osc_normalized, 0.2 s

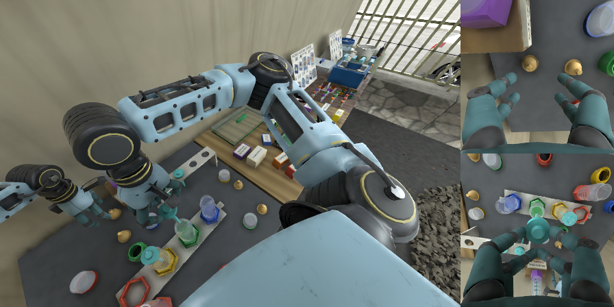R 330 -16 274, 0 0 -100, -35 94 0, 32, tips 19 -23 130, 19 25 131, -19 6 126, -19 -6 125. L 556 184 91, -1 0 -100, -99 -14 1, 61, tips 19 38 131, 19 -39 131, -19 -38 131, -19 38 131. Base. Camera 115 -49 628, 51 -41 -76, -63 -78 0

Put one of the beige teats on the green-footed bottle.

[0.000, 0.000, 0.000, 0.000, 0.000, 0.000, 0.70, 0.000, 0.000, 0.000, 0.000, 0.000, 0.000, 0.000, 0.000, 0.000, 0.000, 0.000, 0.000, 0.060, 0.000, -0.039, 0.010, -0.007, -0.170, -0.08, 0.000, 0.000, 0.000, 0.000, 0.000, 0.000, 0.000, 0.000, 0.000, 0.000, 0.000, 0.000, 0.000, 0.000, 0.000]
